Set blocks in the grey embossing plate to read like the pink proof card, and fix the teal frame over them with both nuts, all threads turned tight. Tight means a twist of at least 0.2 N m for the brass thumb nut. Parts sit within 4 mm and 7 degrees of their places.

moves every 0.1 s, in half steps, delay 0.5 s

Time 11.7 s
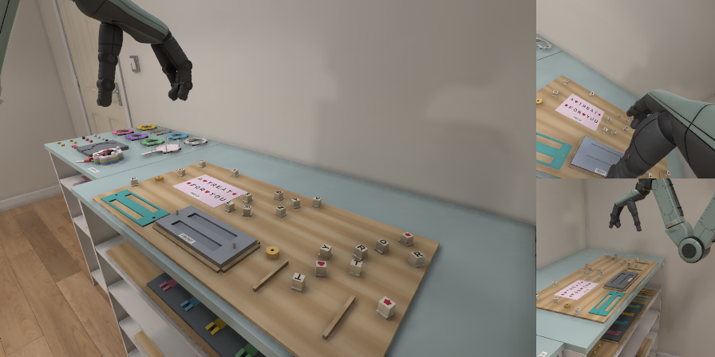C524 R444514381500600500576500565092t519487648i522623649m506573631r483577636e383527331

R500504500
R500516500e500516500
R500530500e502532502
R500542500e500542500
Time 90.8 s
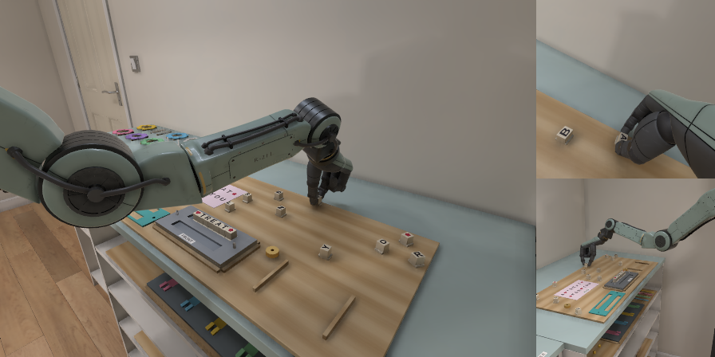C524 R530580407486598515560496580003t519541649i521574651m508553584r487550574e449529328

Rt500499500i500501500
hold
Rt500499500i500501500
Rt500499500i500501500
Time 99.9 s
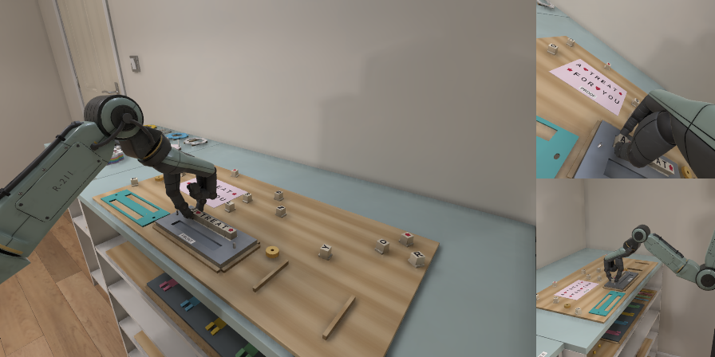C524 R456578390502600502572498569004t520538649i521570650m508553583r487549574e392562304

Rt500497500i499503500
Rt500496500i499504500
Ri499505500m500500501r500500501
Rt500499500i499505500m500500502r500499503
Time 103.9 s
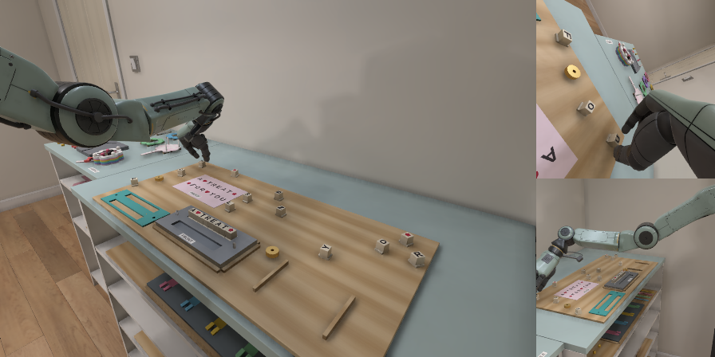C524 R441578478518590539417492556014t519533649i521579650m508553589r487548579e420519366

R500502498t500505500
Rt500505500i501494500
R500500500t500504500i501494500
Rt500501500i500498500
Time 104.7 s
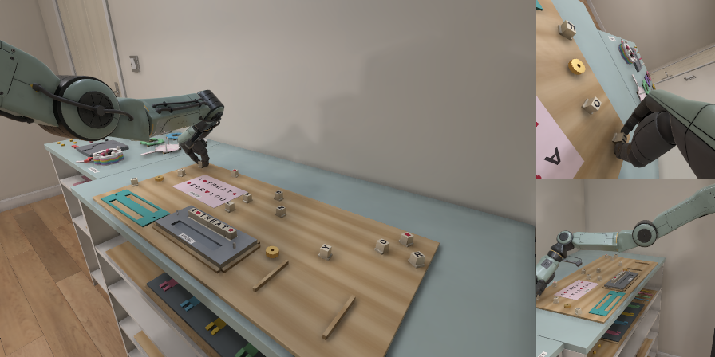C524 R441581479518590539417492556006t520538649i521573651m508553589r487548579e420518367

R500476498
R502462496500502502500
R504456492500506502500m500500499r500500499
R509468480500516500500
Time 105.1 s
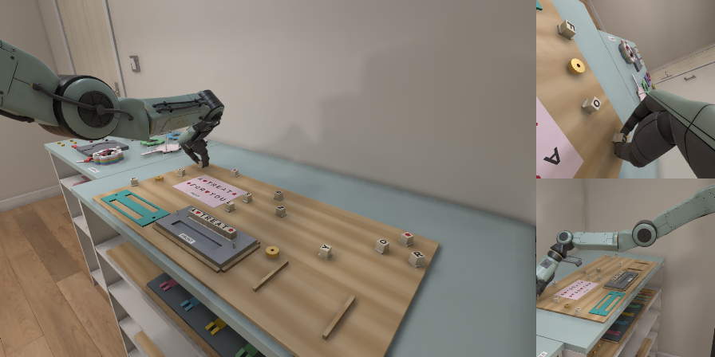C524 R441581479518590539417492556005t519538649i521571650m508553587r487549577e421518367

R513484468498524500500
R515492463500530500500
R520494457500536500500
R522500449500542500500
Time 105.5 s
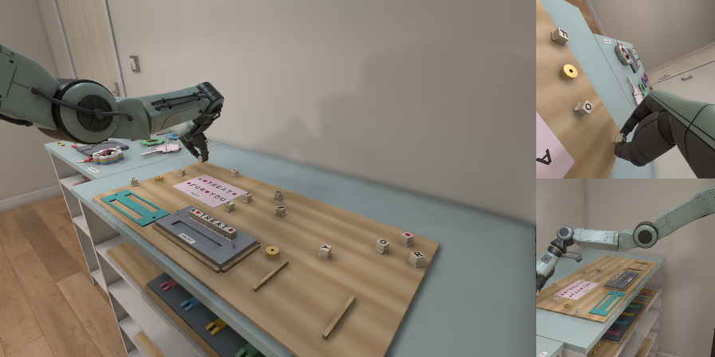C524 R441574478518590539419491557004t519538649i521571651m508552585r487549575e420520365

R524500445500546500500
R529502435500554498500
R535500425500564498500
R539500415498570500500
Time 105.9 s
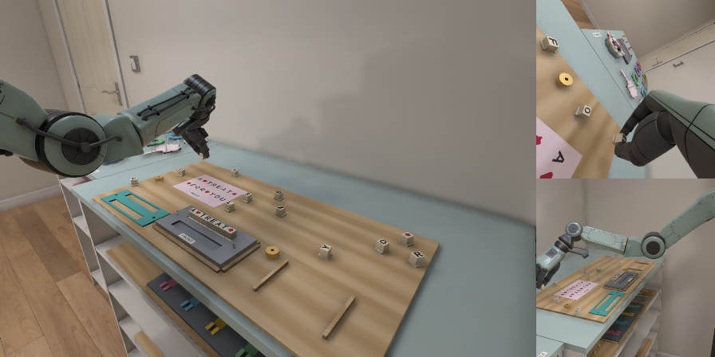C524 R445571470526591533434492574004t519538649i521571651m508552584r487549575e415533355

R541500412498574500500
R543502412498578498500t502506498m500500499
R546502410498580498500
R550500406498580498500
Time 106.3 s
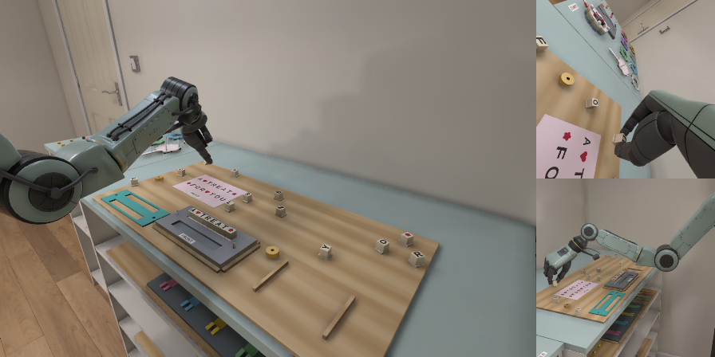C524 R452571454537590520470491595004t519538649i521571651m508552584r487549574e408546342

R550500406498580498500
R550502406496580498500
R552500406496580498500
R554500406496582500500
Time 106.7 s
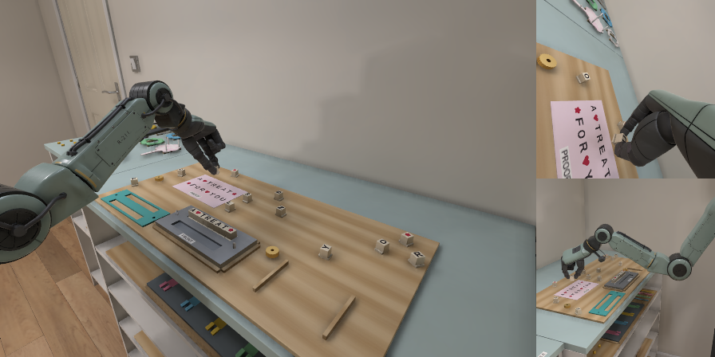C524 R462571433542591496527491596004t520538649i521571651m508552584r487549574e401553333

R552502406496580500500
R547506414496572500500
R539514431496558500500
R528526451496542500500
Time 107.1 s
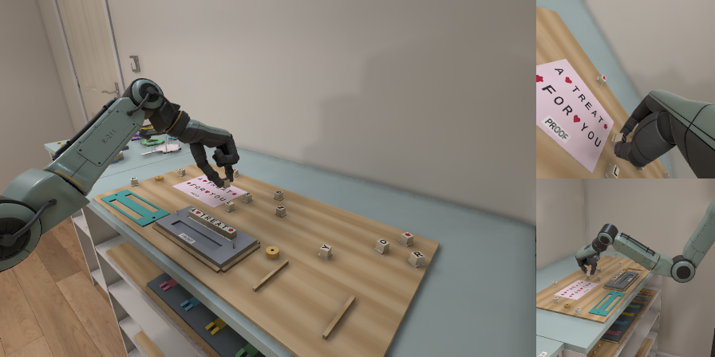C524 R472571414534591476572492569004t520538649i521571651m508552583r487549574e400553331

R515538475496522500500
R504542490498508500500
R500532496
R500518500t500503500i500497499
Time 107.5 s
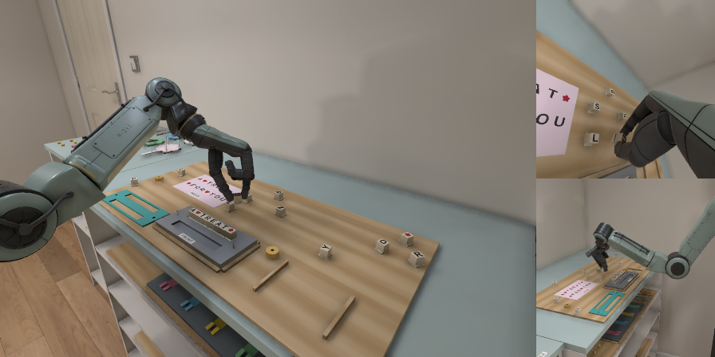C524 R482573392513591460599492514004t520538649i521571651m508552583r487549574e407550335

Rt500501500i500499500
Rt500499500i500501500
hold
Rt500499500i500501500
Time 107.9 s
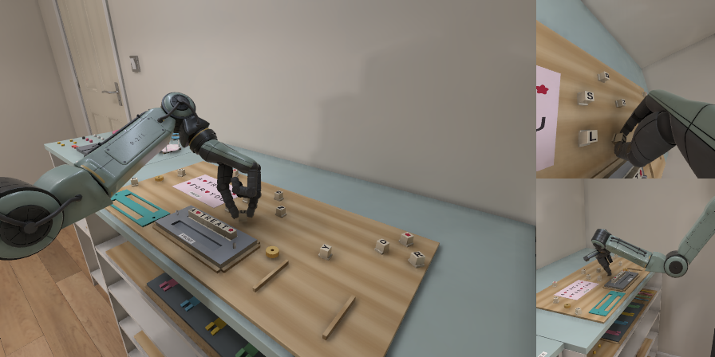C524 R484580388509590458600492503004t520538649i521571651m508552583r487549574e407550335

Ri500501500
Rt500496500i499505500
Rt500493499i499509499m500500502r500500502
Rm500500503r500500504
hold
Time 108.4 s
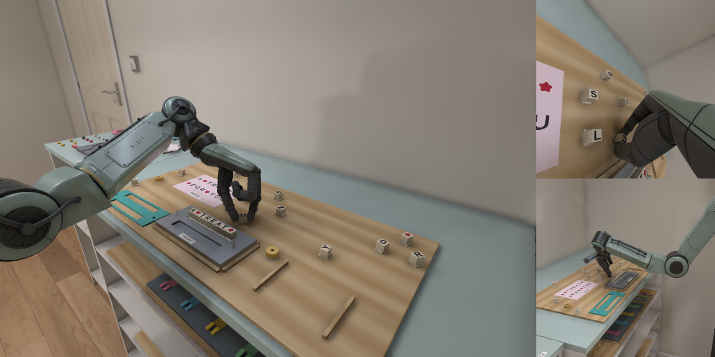C524 R484581388509590458600492504007t520537649i521573651m508552583r487549574e407550334

Rt500500501m500500503r500500503
Rt500502501i499500500m500500503
R500500498502494500500t500502500i500499500
R498498498506476500500m500500502
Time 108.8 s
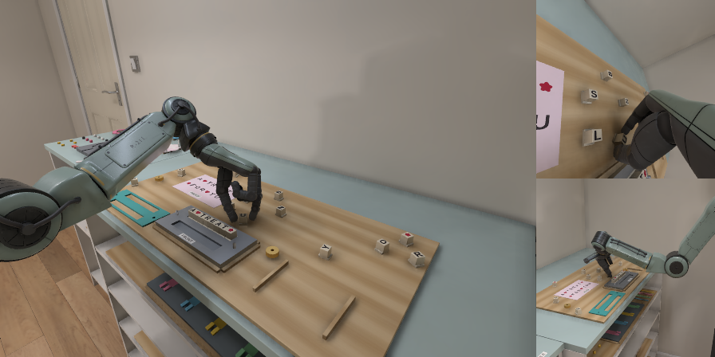C524 R484581388509590458600492504016t520531648i520580650m508552585r487549576e407550334

R498496496512456502500
R496496492516438507500
R498498490518430509500
R500500492518436509500
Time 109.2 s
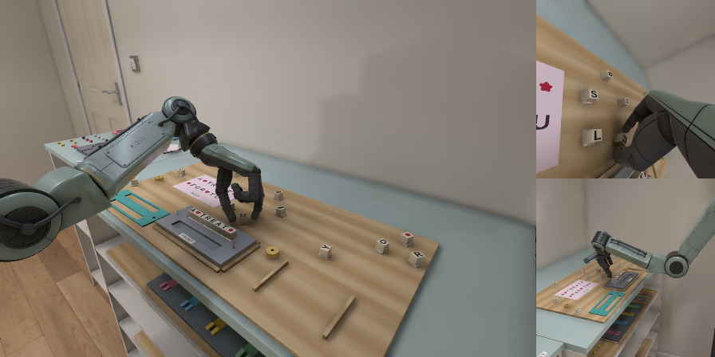C524 R484581388509591459600492506016t520531649i520581650m508552589r487549579e407551334

R500500496516440511500
R500500496514442511500
R502498496512444512500
R502500494509444514500
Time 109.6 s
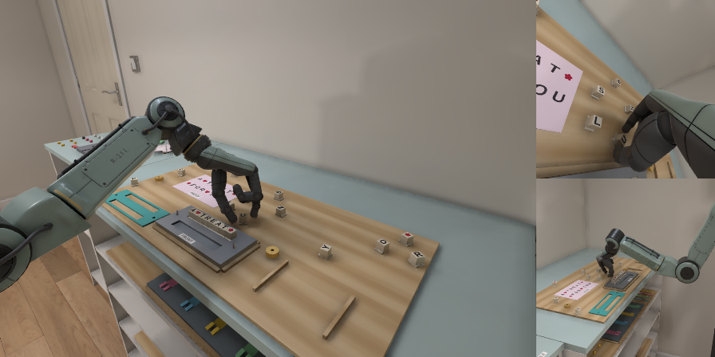C524 R484581388519594472591494540016t520532648i520581650m508552590r487549579e403556323

R504500496509442516500
R506500498507438518500
R506498498505438518500
R506498498503446516500
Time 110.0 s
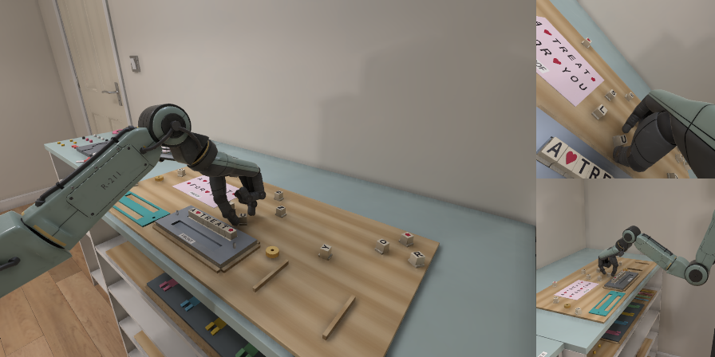C524 R484581388519598493560494580016t520532648i520581650m508552590r487549579e402560310

R504500498501456514500
R502500498500476508500
hold
hold
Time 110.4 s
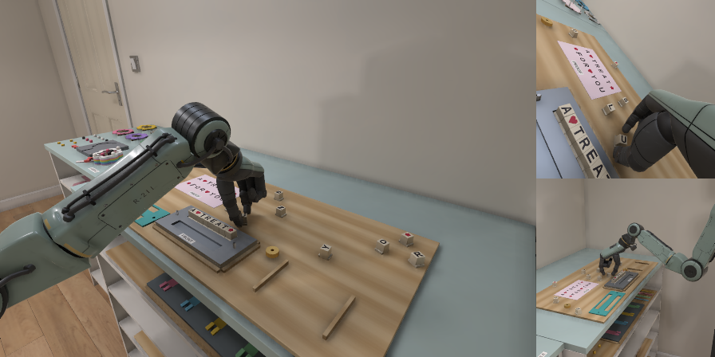C524 R484581388507600505519494598016t520532648i520581650m508552590r487549579e412557310

R498500500500506502500
R498502500500510502500t500501500i500497500
Rt500504500i501494500
hold
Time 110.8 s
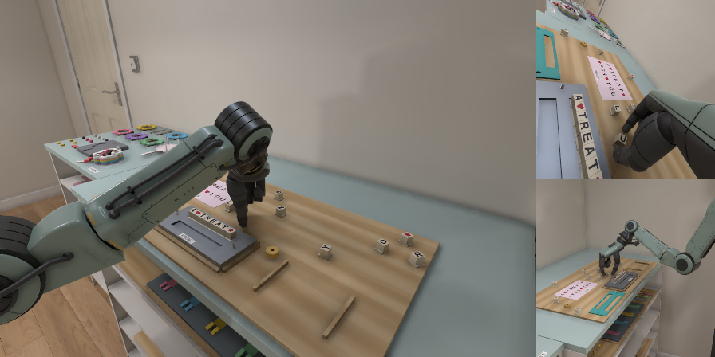C524 R484581388500600506499494600016t520532648i520581650m508552590r487549579e420554313

Rt500504500i501494500
Rt499503500i500494500
Rt499503500i500494500
Rt500503500i501494500
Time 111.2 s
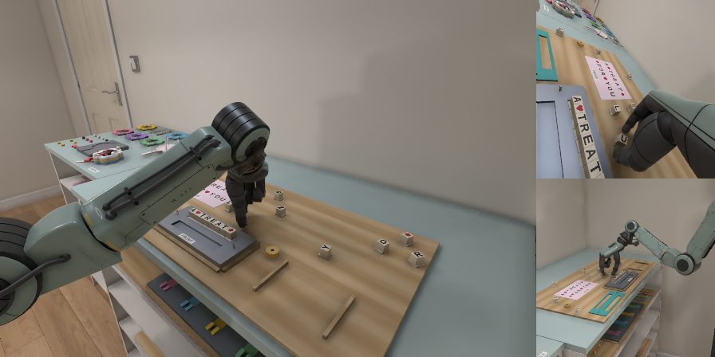C524 R484581388499600506504494600013t520533648i521578650m508552590r487549579e419555312

Rt500504500i501494500
Rt501502499i501496498m500500499
Rm500500497r500500498
R500500498i500497498m500500496r500500497
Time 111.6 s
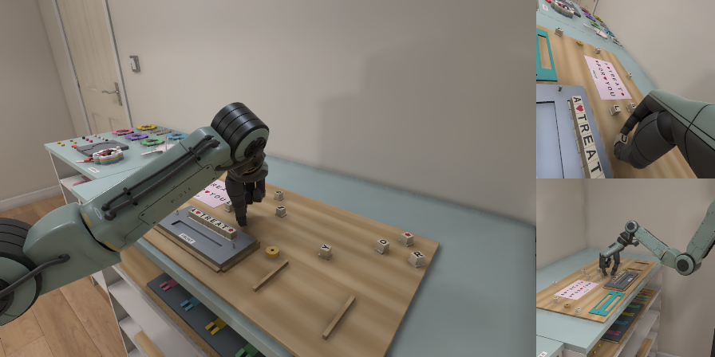C524 R484581388500600506504494600005t519537648i521571651m508552590r487549579e419555312

R500490500t500503499m500500496r500500496
R500478500500502500500i500498500m500500497
R498464496500504500500
R494456490498508500500
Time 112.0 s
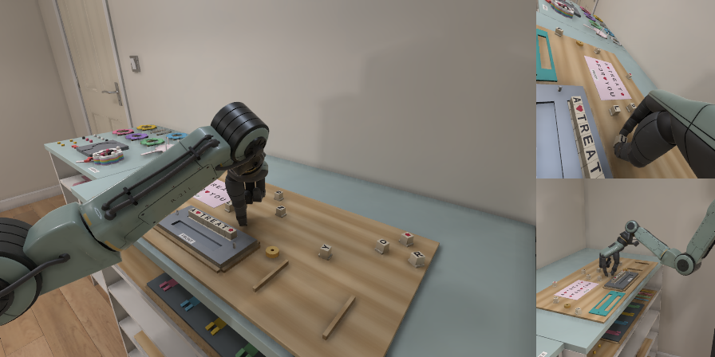C524 R484581388500600506504494600004t520537648i522569650m508552589r487549579e419555312

R487460473496522500500
R478472455492540502500
R469486435490556502500
R461496422488566504500
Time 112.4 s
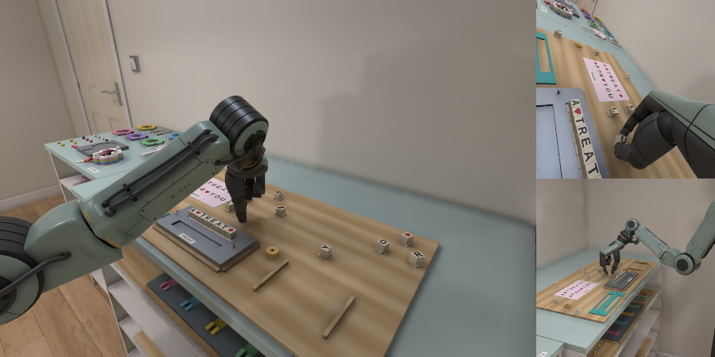C524 R484576387500600506505494600005t519537648i522569650m508552584r487549575e419554313

R463504425488566506500
R471510435488556506500
R480520455492538504500
R489528476494522502500
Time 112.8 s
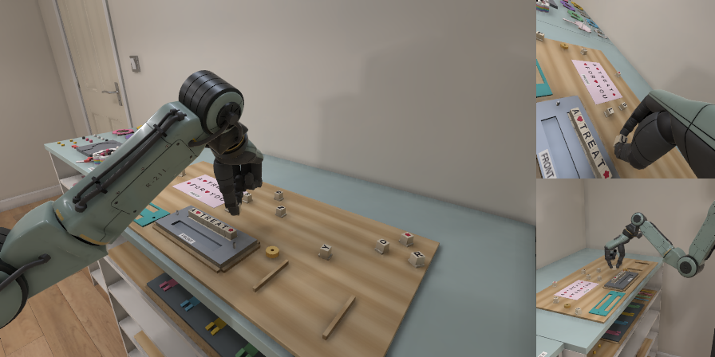C524 R479570377500600501533499594004t519537648i522569650m508552584r487549575e412558308

R494526490
R498520498
R500510500500500500500
hold
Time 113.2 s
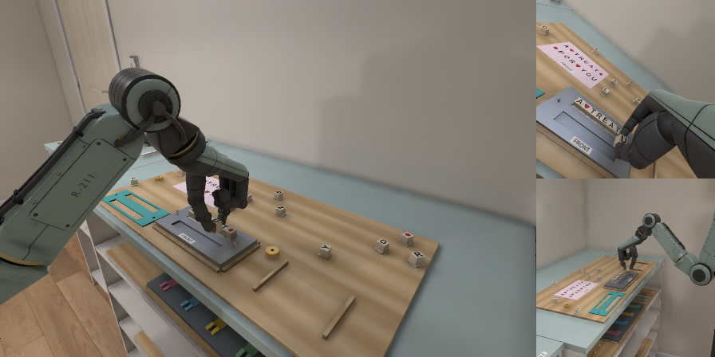C524 R473572363496600495568507573004t519537648i522569650m508552584r487549575e399562302

R500500500
hold
hold
R502504500
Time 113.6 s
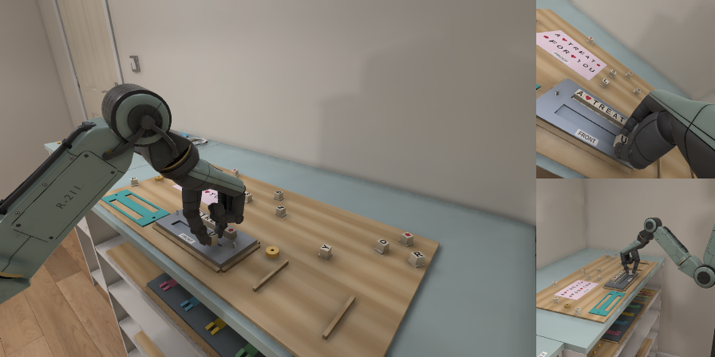C524 R472576362495600494571508570004t519537648i522569650m508552584r487549575e397562300

R504508500
R506508502
R506504502500500498500
R504502500504500494500
R500504496508500492500
R498504494508500492500
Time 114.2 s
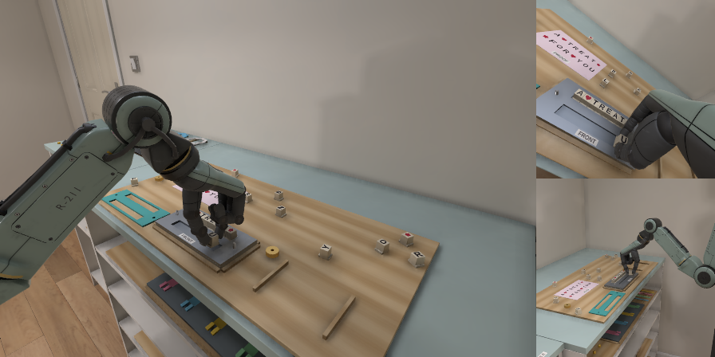C524 R472577362495600494571508570004t519537648i522569650m508552584r487549575e396562300

R498502494508500494500
hold
hold
hold
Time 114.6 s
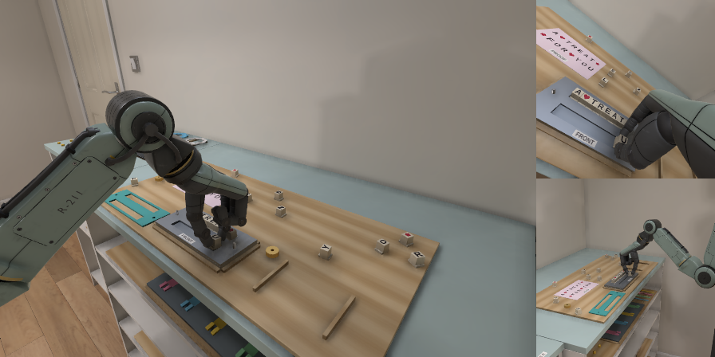C524 R473578362498600496571505570005t519537648i522569650m508552584r487549575e394563298

Rr500500499
Rt500501500i500499500r500500499
Rt500499500i500501500r500500501
Rr500500501
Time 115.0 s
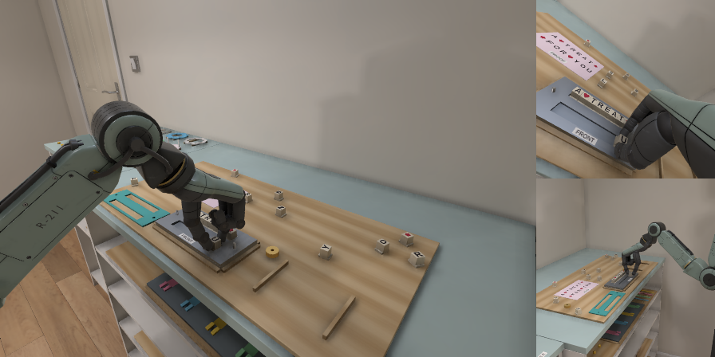C524 R473578361501600500571499570005t519537648i522569650m508552584r487549575e391563296

Rt500499500i500501500
Rt500499500i500502500
Rt500497500i499504500
Rt500496500
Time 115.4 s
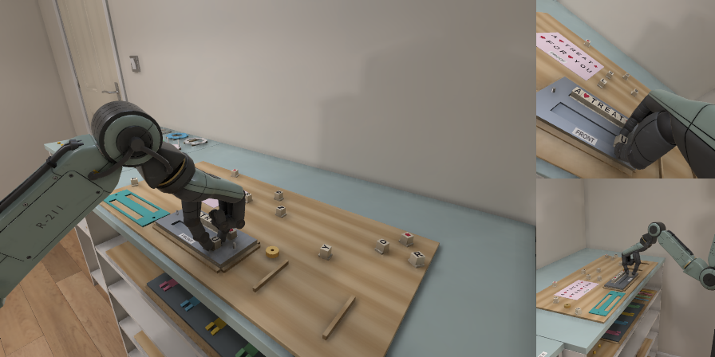C524 R473578361501600500571499570005t519537648i522569651m508552584r487549574e391563296

Rt500498500i499505500m500500502r500500502
Ri499505500m500500503r500500503
R500498500r500500503
R500490500t500499500i499505500m500500503r500500502
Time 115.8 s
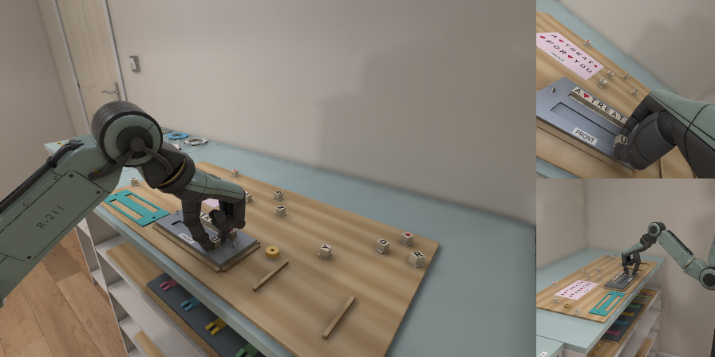C524 R473578361501600500571499570007t519535648i522571650m508552584r487549575e391563296

R504480500t501500500i499505500r500500502
R518470501500502498500i500503500m500500502
R538468499500504498500i500501500
R568480497500508500500t500501500
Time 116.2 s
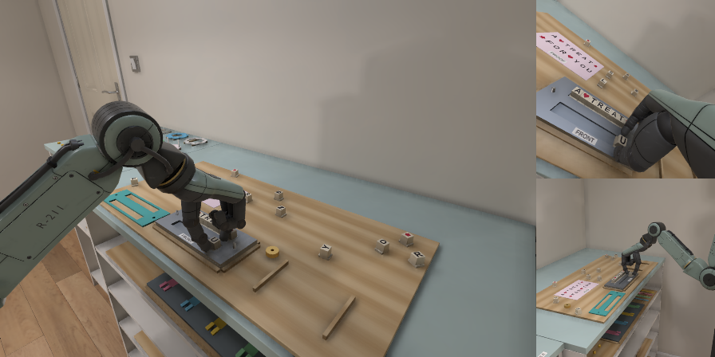C524 R473578361501600500571499570012t519532648i521575650m508552586r487549577e391563296

R596494498502510500500
R616500497502512498500
R624500497502512498500
R624500497502512498500
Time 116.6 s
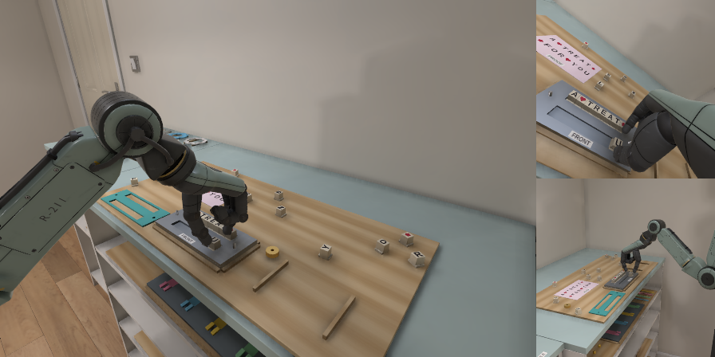C524 R476573361502600500572499569015t520532648i520580650m508552589r487549580e396562299

R622500497502512496500
R622500497502514496500
R624498495500514496500
R624500495500512494500
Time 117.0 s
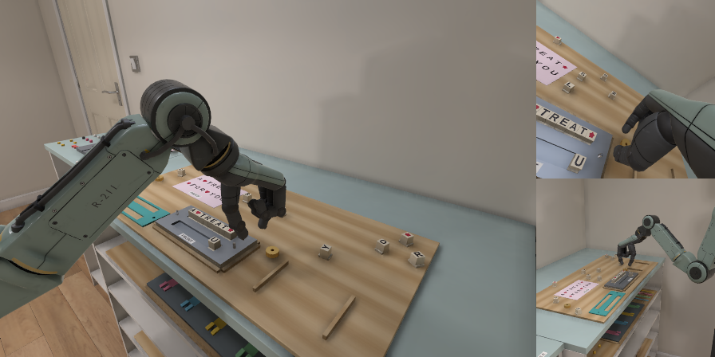C524 R494572361502600501577498564014t520533648i520580650m508552589r487549580e408560304

R618502497502512494500
R596508498502510496500
R572516499500508496500
R542518500500506496500
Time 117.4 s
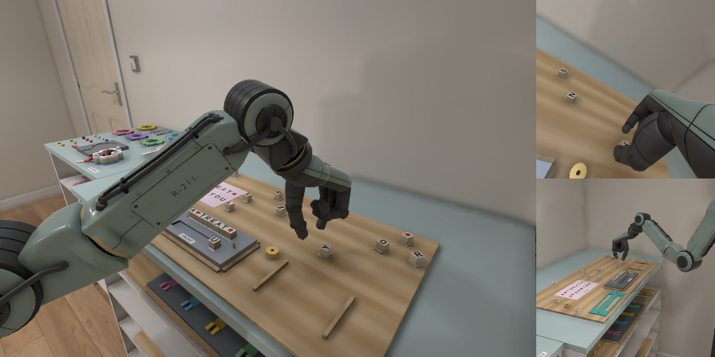C524 R525572360502600502583497556014t520533648i520580650m508552589r487549580e432549310

R516516501
R502510500
hold
hold
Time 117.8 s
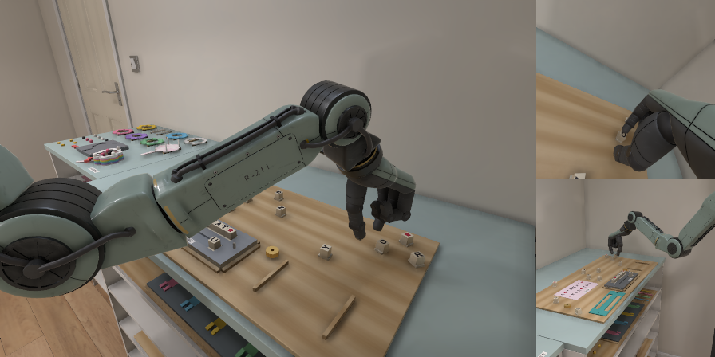C524 R549573359503600503587496549014t520533648i520580650m508552589r487549580e446539312

R502512506500500498500
R502520510
R502522508500502498500
R502518506
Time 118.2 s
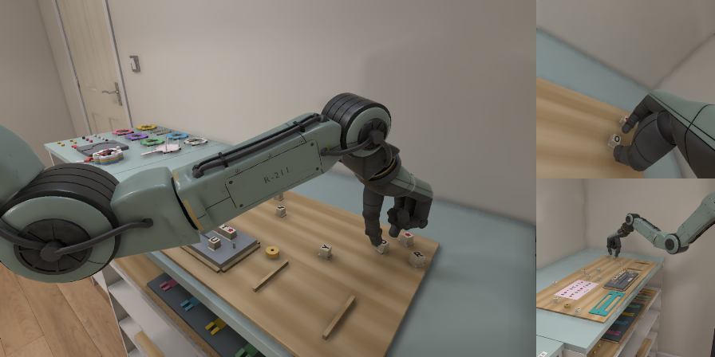C524 R553576359504600503588495547014t520533648i520580650m508552589r487549580e447538312

R500512502
R500506500i500498500
Rt500504500i501495500
Ri501495500
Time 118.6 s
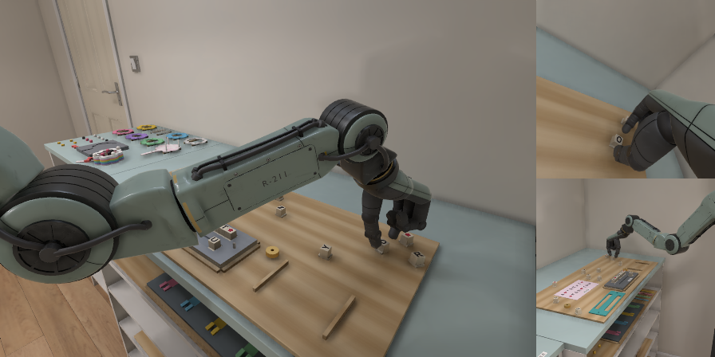C524 R553578360505600503588494547014t520533648i520580650m508552589r487549580e446538313

R498500500i501494500
Rt499503500i500495500
R500500500i500495500
Rt500503500i500495500
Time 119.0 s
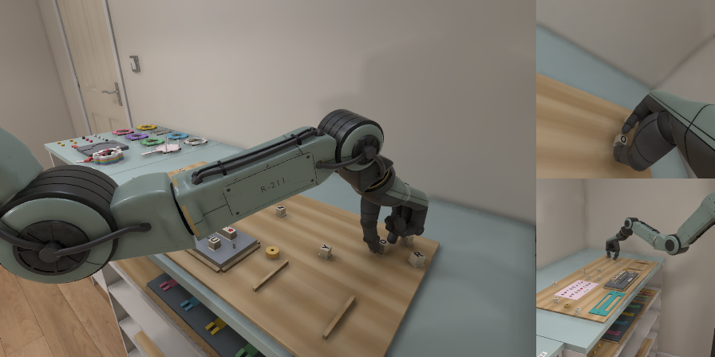C524 R554581361506600503588494546013t520533648i521579650m508552589r487549580e446539313

Rt500499500i500498500
Rt501502500i501497499m500500499r500500498
Rm500500497r500500497
Rt501505499i501496499m500500496r500500496
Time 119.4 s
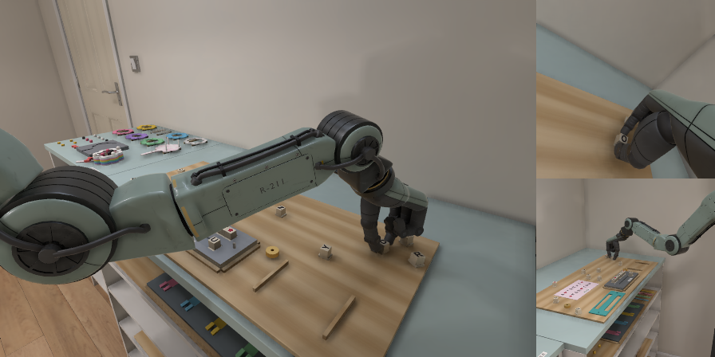C524 R553581361506600503588493546005t519538648i521572650m508552589r487549580e445539313

R500490500t500505499m500500496r500500497
R498478500
R496464500t500503499m500500498r500500498
R488456500500498502500i500496499
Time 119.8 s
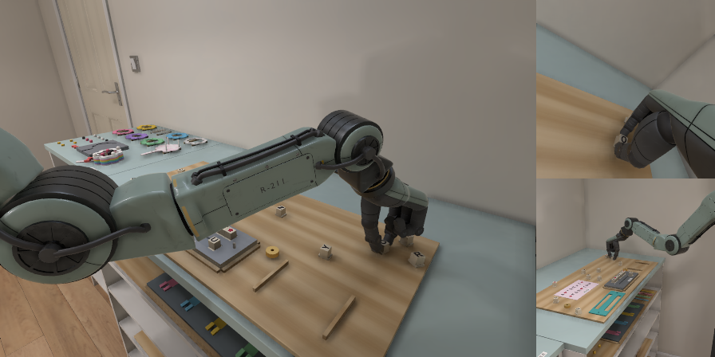C524 R554581361506600503588493546005t519537649i522570650m508553589r487549579e446539313

R466460503500496502500
R440472504498494502500
R414486505498492504500
R396496504498490506500
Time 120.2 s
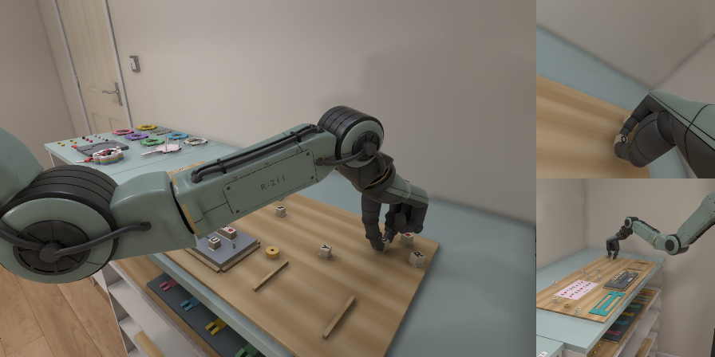C524 R553578361506600503588493546004t519539649i522570651m508553585r487549575e446538313

R386502506496488508500
R382502505496488508500
R382502505496488508500
R382502505496488506500
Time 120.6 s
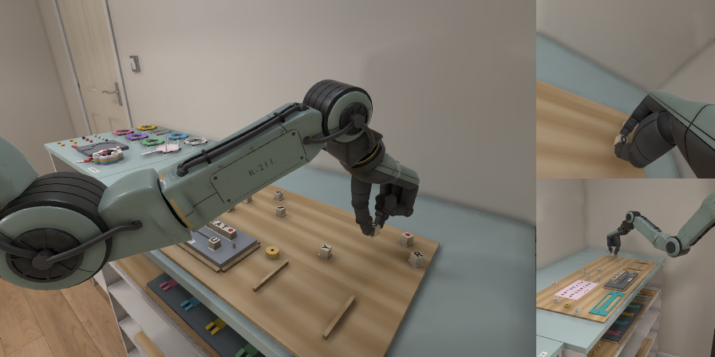C524 R544570361505600502587494549004t519538648i521570651m508553584r487549574e439544312

R382500507496488506500
R382502505496488508500
R384502505496488508500
R386502508496488508500
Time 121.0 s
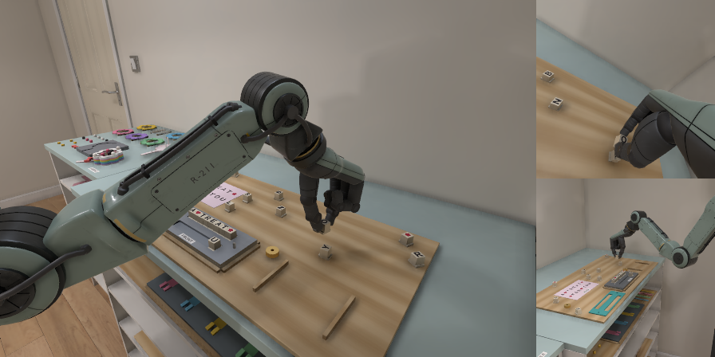C524 R518570363502600500582499557004t519538648i521570651m508553584r487549574e424553310

R398504506496488508500
R414510505496490506500
R442520504
R468528503498496504500
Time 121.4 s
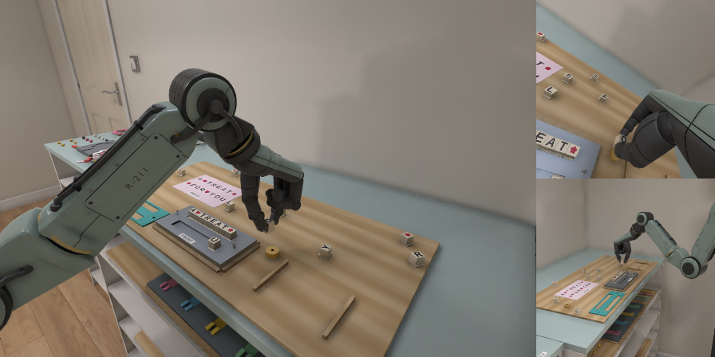C524 R492570364499600497577503564004t519538648i521570651m508553584r487549574e408559306

R488526500
R496518500
R500510500
hold
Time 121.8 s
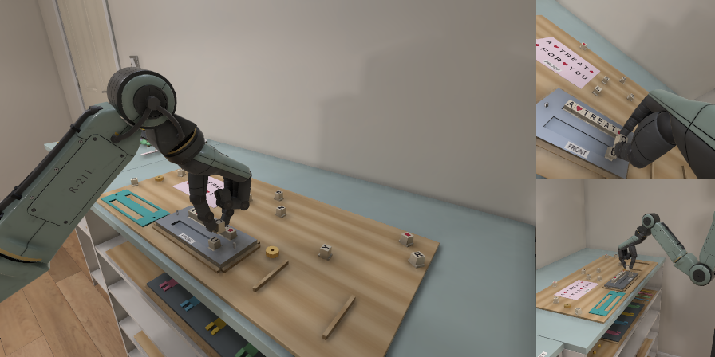C524 R471571365496600494572507569004t519538648i521570651m508553584r487549574e398562302

hold
hold
R500504500502502498500
R502506500502504496500
